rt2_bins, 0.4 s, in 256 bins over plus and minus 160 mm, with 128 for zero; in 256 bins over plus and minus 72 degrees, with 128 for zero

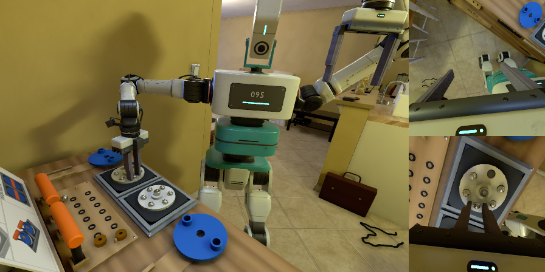R 244 -444 844, 0 0 -100, -90 43 0, 28. L 294 220 1249, 0 0 -100, 0 -100 0, 128. Base. Camera 866 -182 1272, -93 0 -37, -3 100 7

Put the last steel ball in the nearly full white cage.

0 148 99 154 128 128 154 199 128 128 128 128 128 128 0 128 128 128
